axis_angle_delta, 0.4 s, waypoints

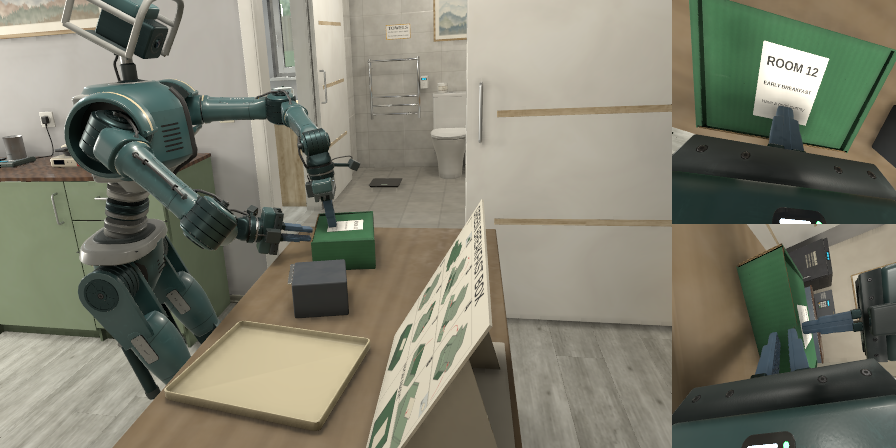R 428 -33 59, 92 30 -24, 25 0 97, 13. L 495 -31 86, 14 -1 -99, -3 -100 0, 0. Base. Camera 556 -1370 522, -4 95 -31, 100 2 -6

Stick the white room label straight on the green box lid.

right position: -2.1 -0.1 0.5; rotation: 0.71 -0.69 0.10 0.2; gripper: 5.3
left position: 0.1 0.8 3.3; gripper: 3.8
base: 0.0 0.0 0.0
